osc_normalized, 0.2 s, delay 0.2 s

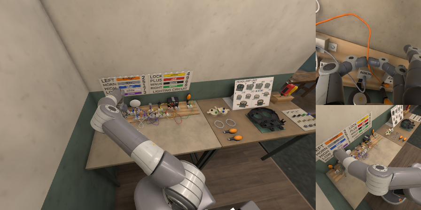R 737 147 62, 0 11 -99, -4 99 11, 0, tips 0 -14 158, 30 95 176, 0 7 161, -30 95 176. Base. Camera 14 123 889, 64 -29 -71, -41 -91 0

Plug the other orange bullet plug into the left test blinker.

[-0.168, 0.087, 0.014, -0.001, -0.004, 0.108, 0.99, 0.000, 0.000, 0.000, 0.000, 0.000, 0.000, 0.000, 0.000, 0.000, 0.000, 0.000, 0.000, 0.000, 0.000, 0.000]
